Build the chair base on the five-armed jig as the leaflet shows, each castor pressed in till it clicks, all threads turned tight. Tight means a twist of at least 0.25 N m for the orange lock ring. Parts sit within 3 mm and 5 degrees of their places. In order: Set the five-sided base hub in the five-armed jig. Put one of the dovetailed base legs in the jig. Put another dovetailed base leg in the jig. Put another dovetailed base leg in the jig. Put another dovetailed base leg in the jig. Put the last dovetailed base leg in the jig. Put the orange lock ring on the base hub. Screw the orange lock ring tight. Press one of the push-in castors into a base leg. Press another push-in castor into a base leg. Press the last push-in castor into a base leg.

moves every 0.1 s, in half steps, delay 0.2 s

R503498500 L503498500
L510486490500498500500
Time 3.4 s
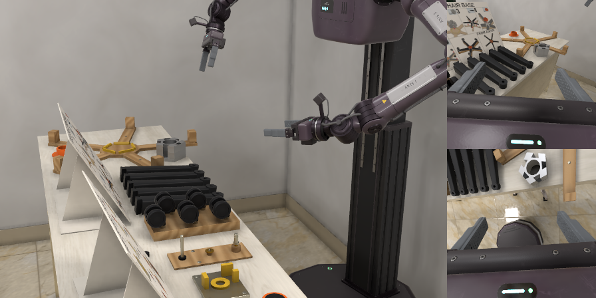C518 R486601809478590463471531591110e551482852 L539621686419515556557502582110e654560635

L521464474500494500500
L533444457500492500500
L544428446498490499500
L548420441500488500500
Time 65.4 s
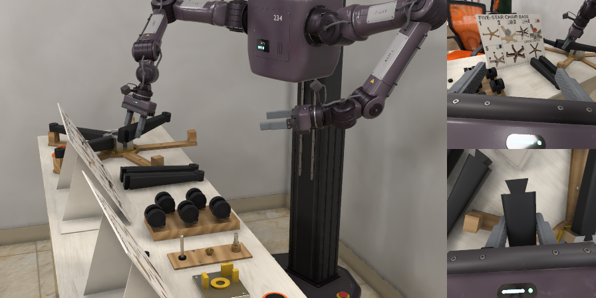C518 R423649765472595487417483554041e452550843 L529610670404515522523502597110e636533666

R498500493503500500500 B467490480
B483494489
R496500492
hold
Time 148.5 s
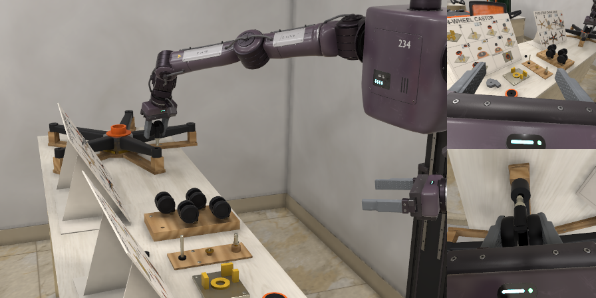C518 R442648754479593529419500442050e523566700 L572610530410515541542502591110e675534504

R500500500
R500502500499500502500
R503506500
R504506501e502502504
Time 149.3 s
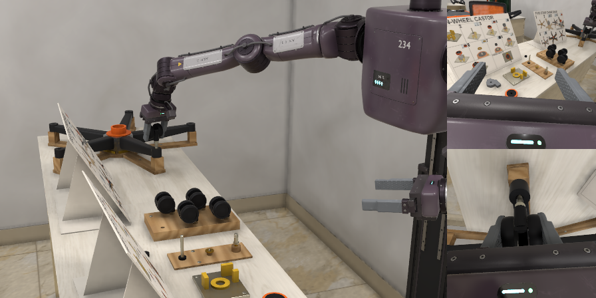C518 R441650755478593529419499442050e523569699 L572610531410515541542502591110e675534504

R504508498e501510496
R505506497e499510494
R507506498
R506508499
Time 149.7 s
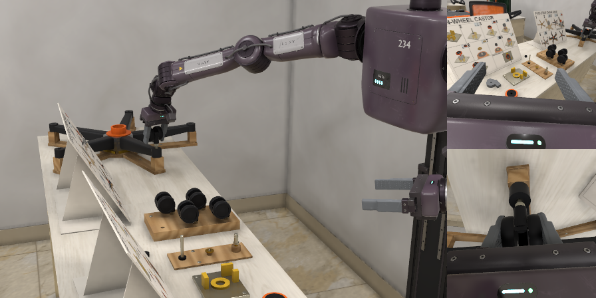C518 R441653755478593529419499442050e523570699 L572610530410515541542502591110e675534504

R505508497
R505506497
R505510497
R504514498
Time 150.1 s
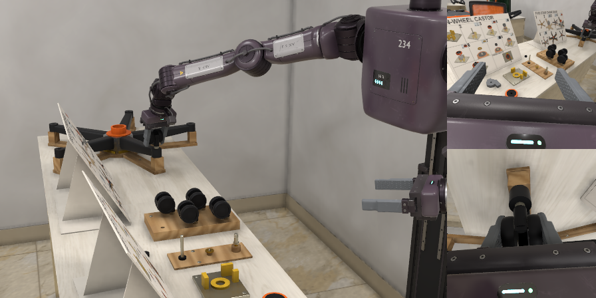C518 R441655755478593529419499442050e524572698 L572610530410515541542502591110e675534504

R504518498
R505524497
R508526496
R508528496e502502504
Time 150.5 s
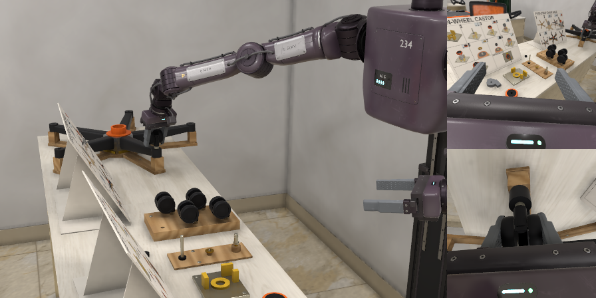C518 R441655755478593529419499442050e524574698 L572610530410514541542502591110e675534503

R502500501500500500500e500500500
hold
hold
hold
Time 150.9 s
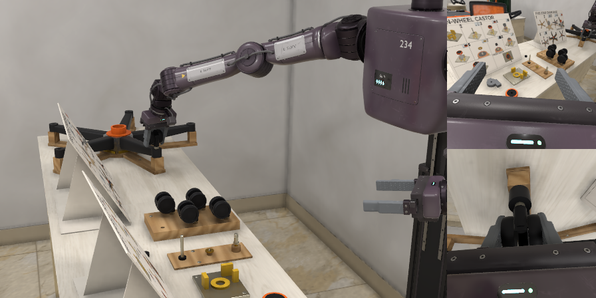C518 R441655755478593529419499442050e524574698 L572610530410515541542502591110e675534503

hold
hold
R503498500
hold
hold
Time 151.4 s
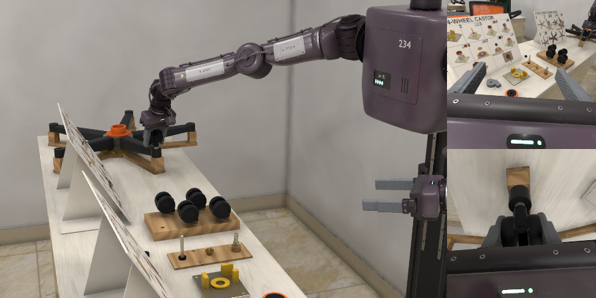C518 R441655755479593529419499442050e524574698 L572610530410515541542502591110e675534504

hold
R504496498
hold
hold
hold
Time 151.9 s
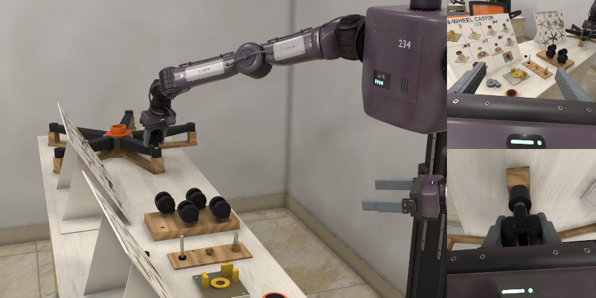C518 R441655755479593529419499442050e524573698 L572610530410515541542502591110e675534504

R504496498500500500517
R503498500
hold
R504498498
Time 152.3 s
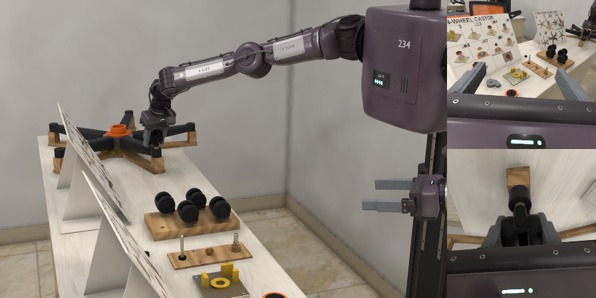C518 R441655755479593529419500442050e524574697 L572610530410515541542502591110e675534504

hold
R503484500e498482506
R504466501499500502500
R504446501
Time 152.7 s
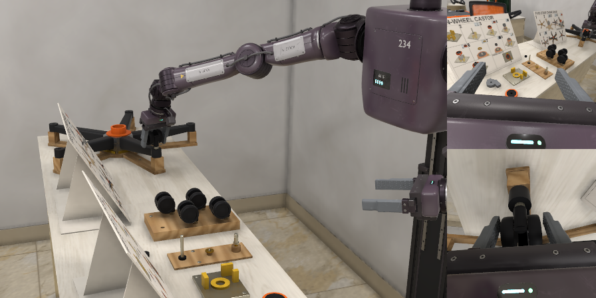C518 R441656755479593529419500442067e524574697 L572610530410515541542502591110e675534504

R506432499
R508428491500498500500e502444523
R511430478500494500500e516440544
R514450457497488500500e535448567
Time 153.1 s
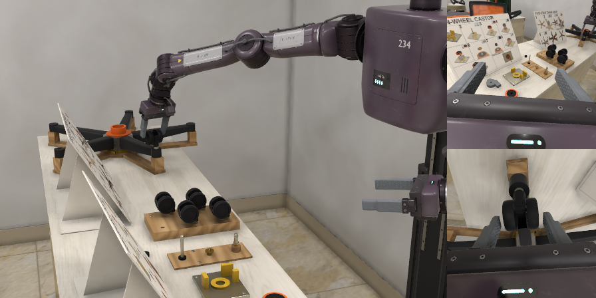C518 R441645756478593529419498442067e523564701 L572610530410515541542502591110e675534504

R518474437496480499500e548468568
R518488424496476502500
R519498407496472502500
R523502390496468502497
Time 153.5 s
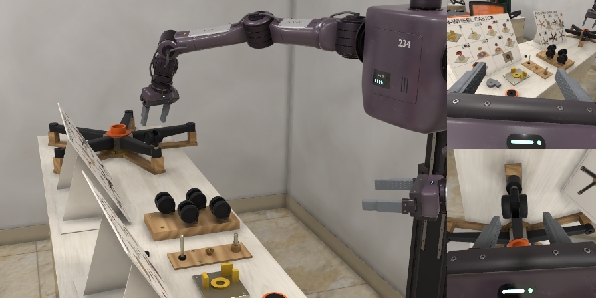C518 R443635747475594525425497434067e531553715 L572610531410515541542502591110e675534504

R528506381497466500500
R529506382498466499500
R531506383498466496500
R534506383501466493500e490492490
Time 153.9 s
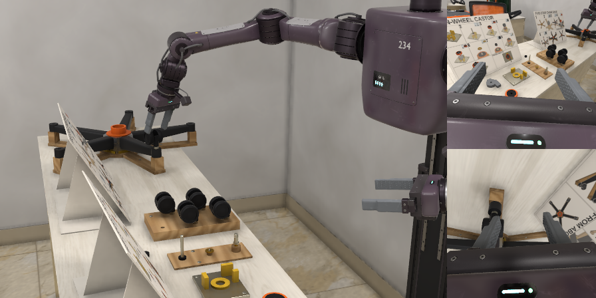C518 R447635724469594516442495418067e540552724 L572610530410515541542502591110e675534504

R534506383502466491500e481490482
R534506383502466491500e476492475
R537508385503468490500
R538506387503468487500
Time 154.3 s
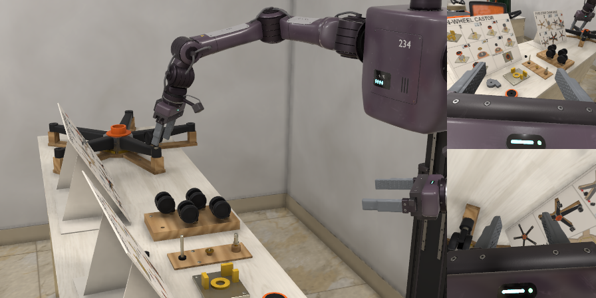C518 R454636698470595509465498406064e539551723 L572610530410515541542502591110e675534503

R540506388501468486500
R543506388501468483500
R545506387502466481500e455490435
R547506391502466478500e454486424
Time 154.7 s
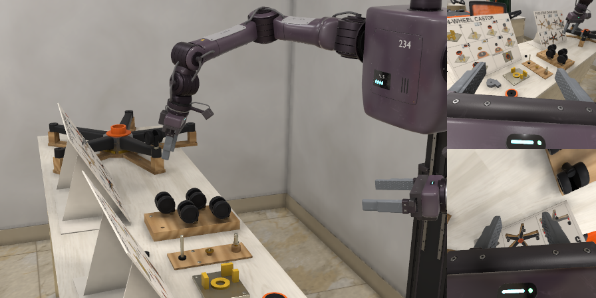C518 R462638672477597504490502401064e532551715 L572610530410515541542502591110e675534504

R547504394502468476500
R547506399499470476500e461490412
R539524421498476480500e471494422
R527540447499484489500
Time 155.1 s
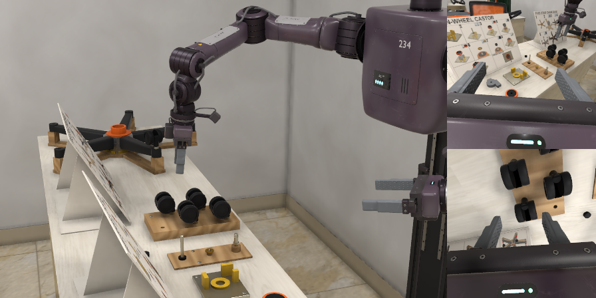C518 R471640647492600502516503401064e522549700 L572610530410515541542502591110e675534504

R517544475498492493500
R508534494
R502520501
hold
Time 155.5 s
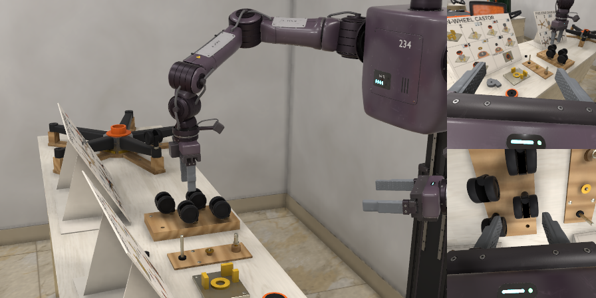C518 R478648634503600501529500404064e517551688 L572610530410515541542502591110e675534504

R502500501
hold
hold
hold
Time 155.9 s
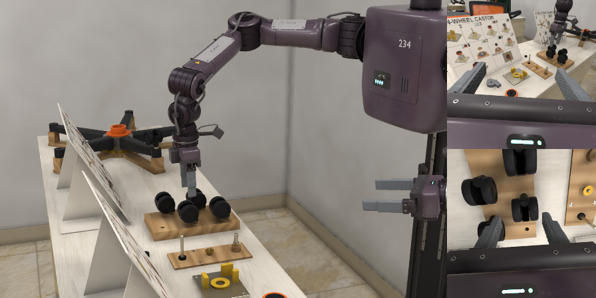C518 R478650634503600501529500404064e517551687 L572610530410515541542502591110e675534504

R500498503
R499500504
R499500504
hold
hold
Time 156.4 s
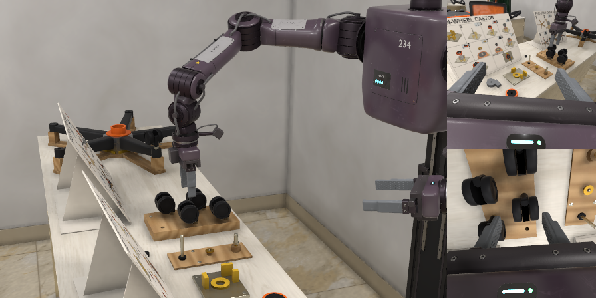C518 R477650634503600501529500404064e517551687 L572610530410515541542502591110e675534504

R507514498500498500500
R511532493
R509546495502498501500
R505550497
R504552501
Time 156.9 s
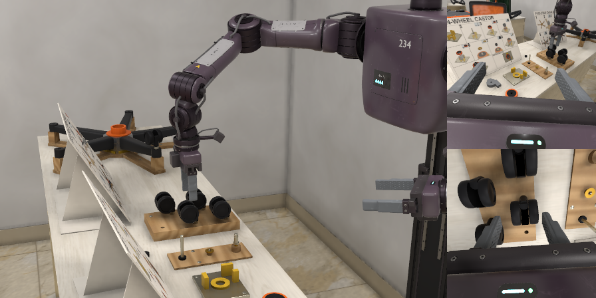C518 R479654634503600501530500405064e517553687 L572610530410515541542502591110e675534504

R503550503
R503546503
R503538503e496514479
R503520503e499506489
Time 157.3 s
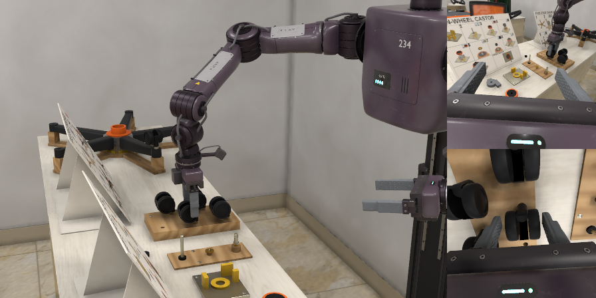C518 R479667633503600502530501405064e516560683 L572610530410515541542502591110e675534504

R502504501
hold
R502498501500500500474
hold
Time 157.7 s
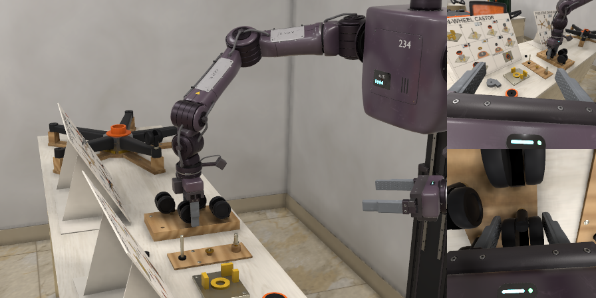C518 R479671633503600501530500405064e516561682 L572610530410515541542502591110e675534504

hold
hold
hold
hold
hold
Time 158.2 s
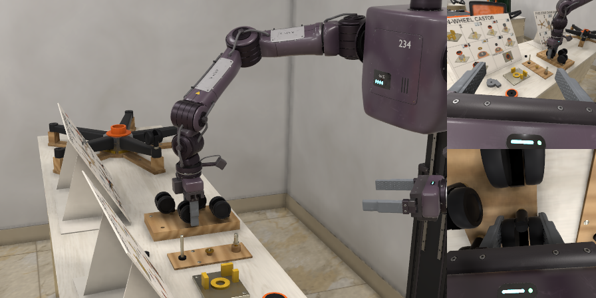C518 R479671633503600501530500405050e516561681 L572610530410515541542502591110e675534504

hold
R502478504
R502456504500498500500
R497438510499496502500
R489430520501490506500
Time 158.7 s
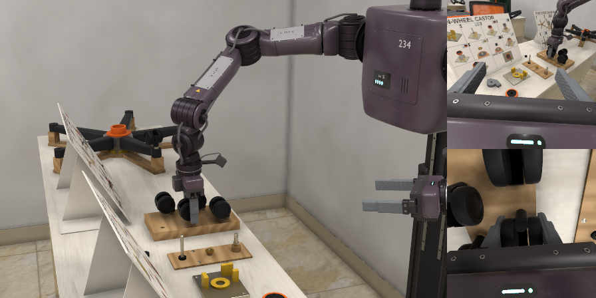C518 R479668633503600501531500405050e516560682 L572610530410515541542502591110e675534504

R474436538500476513500
R458452564500464518500e517464552
R442466587503452525500e523472563
R434472601506442531500
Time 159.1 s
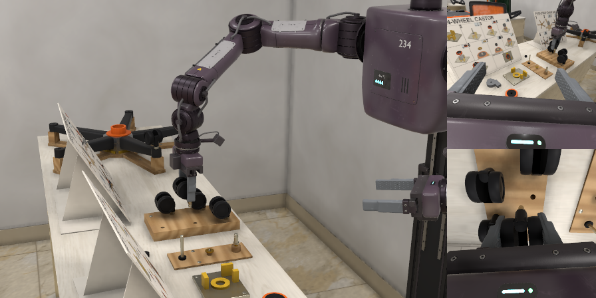C518 R474654642494600501547504412050e519551694 L572610530410515541542502591110e675534504

R436474608511440527500e539500576
R444474609517440524500
R449472610520440519500
R455472613524440512500
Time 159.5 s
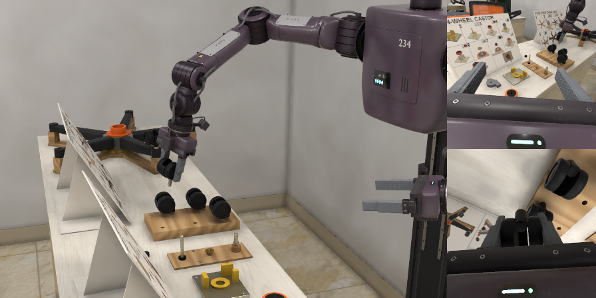C518 R459648665473596501578522442050e528549710 L572610530410515541542502591110e675534503

R459472616528440507500
R465472616529440503500e526510531
R471472618531440500500
R474472621531440497500
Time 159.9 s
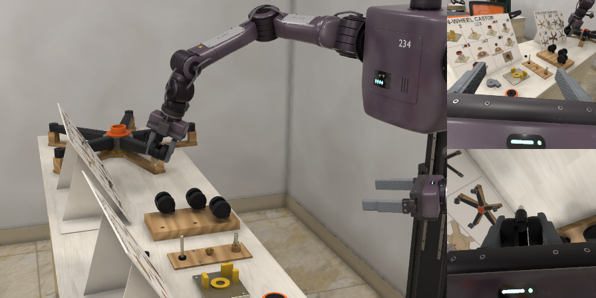C518 R451643687466594505592534482050e534549718 L572610530410515541542502591110e675534503

R475470619532438495500
R481470619533436494500
R485470617532436492500
R486470612530438491500
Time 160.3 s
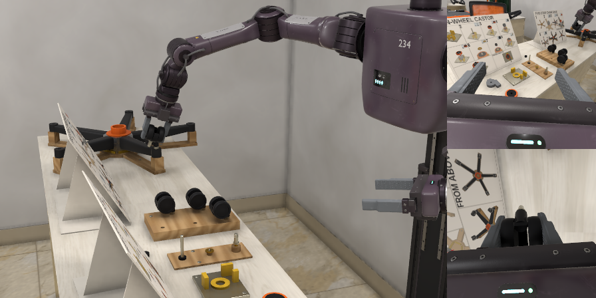C518 R445637714466593511590529534050e538550722 L572610530410515541542502591110e675534503

R489472599528444492500
R491476583525452492500
R495482563521462494500
R497484544514474496500
